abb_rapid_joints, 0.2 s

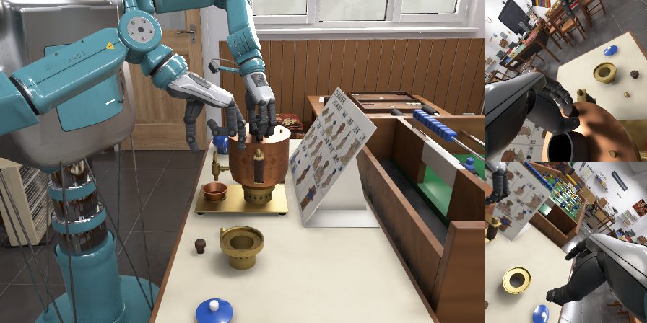R joints 61 33 -56 109 39 -79 41, 535 -107 289, 7 3 -100, 94 33 8, 47, tips 15 4 124, 15 89 125, 6 44 74. L joints 109 42 -126 107 64 -30 45, 510 152 233, -1 0 -100, -80 60 1, 28, tips 15 -25 124, 24 -67 125, 7 -69 126. Torso joints 344. Base. Camera 842 -663 529, -39 83 -40, 91 42 -1
T_ROB_R: MoveAbsJ [61.5,33.3,-55.9,109.2,39.0,-78.9,41.1], vmax, fine, tool0;
T_ROB_R: g_MoveTo 47.0;
T_ROB_R: Set_thumb [15.2,4.5,124.5];
T_ROB_R: Set_index [15.2,89.4,125.2];
T_ROB_R: Set_middle [6.0,43.6,74.1];
T_ROB_L: MoveAbsJ [108.7,42.2,-126.1,106.5,63.9,-30.2,44.5], vmax, fine, tool0;
T_ROB_L: g_MoveTo 28.4;
T_ROB_L: Set_thumb [15.3,-24.6,124.0];
T_ROB_L: Set_index [23.7,-67.3,125.0];
T_ROB_L: Set_middle [6.7,-68.7,125.8];
Set_torso [344.1];
Set_base [0.0,0.0,0.0];

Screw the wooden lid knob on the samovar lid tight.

T_ROB_R: MoveAbsJ [61.4,33.4,-55.9,109.2,39.0,-78.9,41.0], vmax, fine, tool0;
T_ROB_R: g_MoveTo 47.3;
T_ROB_R: Set_thumb [15.5,4.2,124.4];
T_ROB_R: Set_index [15.1,89.6,125.2];
T_ROB_R: Set_middle [6.1,43.7,73.9];
T_ROB_L: MoveAbsJ [104.2,41.5,-119.4,110.8,49.0,-47.4,72.9], vmax, fine, tool0;
T_ROB_L: g_MoveTo 27.5;
T_ROB_L: Set_thumb [15.3,-25.6,124.0];
T_ROB_L: Set_index [23.7,-66.7,124.9];
T_ROB_L: Set_middle [6.7,-67.9,125.7];
Set_base [0.0,0.1,0.0];
